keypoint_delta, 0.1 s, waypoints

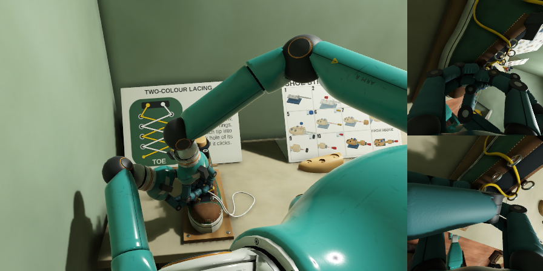R -31 523 730, 16 92 36, 63 -37 68, 0, tips 0 -9 128, 12 5 130, -12 1 129. L -53 526 740, 68 58 44, 45 -81 37, 0, tips 0 7 129, 12 -2 130, -12 -7 131. Base. Camera 613, -2 44 90, 100 5 0

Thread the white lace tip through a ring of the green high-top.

R500499500499501501499501501t500502498i500497498m500499500 L501501500502494502498501499t500494496i500504497m500508496 B500500500
